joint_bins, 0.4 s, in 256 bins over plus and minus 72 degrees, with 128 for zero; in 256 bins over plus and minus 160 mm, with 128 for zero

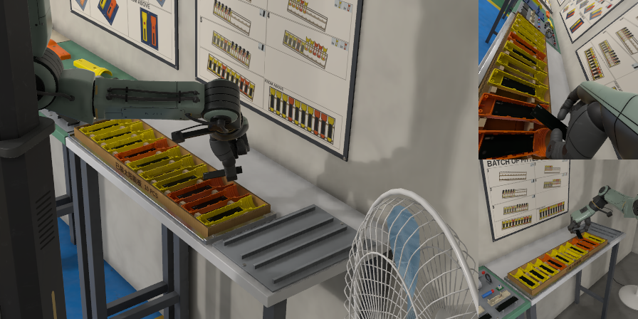R joints 66 -7 95 41 -79 -101, 352 -273 62, 15 -19 -97, 90 44 5, 10, tips 23 35 129, 24 75 131, 8 53 80, -13 50 71. Torso joints 829. Base. Camera -1048 -806 870, 83 31 -46, 36 -93 2

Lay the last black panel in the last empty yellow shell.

106 118 137 129 123 111 0 128 128 128 128 128 128 128 128 128 128 128 128 128 128 128 128
